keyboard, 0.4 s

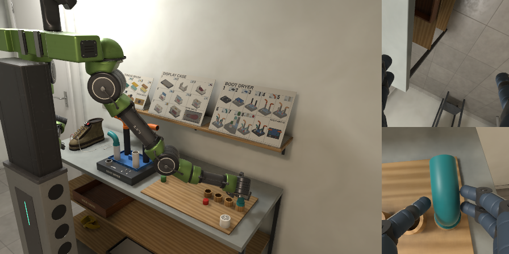R 287 803 1199, 45 69 57, 80 -4 -60, 37, tips 0 -27 145, 12 27 147, -12 26 147. L -808 772 1514, -21 90 38, -35 29 -89, 126, tips 0 75 145, 12 -74 147, -12 -74 147. Base. Camera 1700, 1 35 94, 100 -4 0

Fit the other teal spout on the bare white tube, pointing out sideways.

R> x12 thumb 0 4 0 index 0 -4 0 middle 0 -3 0
